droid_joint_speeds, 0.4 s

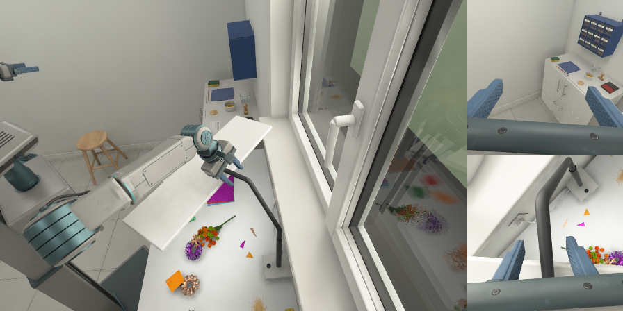R joints 0 135 100 -62 64 98, 523 -542 1239, 36 -21 -91, -93 -11 -34, 54. L joints 68 107 119 -87 83 33, 324 523 1458, 94 20 -29, 20 -98 0, 110. Torso joints 671. Camera 148 -966 1849, 49 54 -68, 66 -74 -11

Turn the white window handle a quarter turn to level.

[0.12, 0.07, -0.02, 0.06, 0.10, -0.11, 0.51, 0.02, -0.02, 0.00, -0.01, 0.02, 0.00, 0.00, 0.000]
